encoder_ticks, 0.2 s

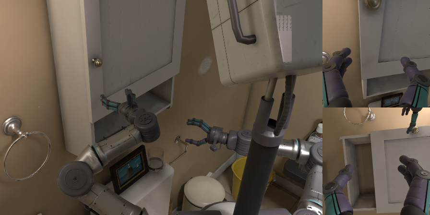R joints 102 36 87 113 16 5 -95, 354 68 181, 31 95 0, 0 0 100, 61, tips 0 -37 96, 8 36 97, -8 35 97. L joints 136 62 80 122 35 93 -15, 379 292 300, 86 50 0, 50 -86 0, 68, tips 0 40 96, 8 -39 97, -8 -39 97. Torso joints 556. Camera -551 258 937, 80 -9 -59, -7 -100 5
3209,2458,3042,3334,2225,2104,971,61,0,-37,96,8,36,97,-8,35,97,3601,2751,2962,3437,2444,3108,1878,68,0,40,96,8,-39,97,-8,-39,97,556

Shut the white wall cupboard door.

done
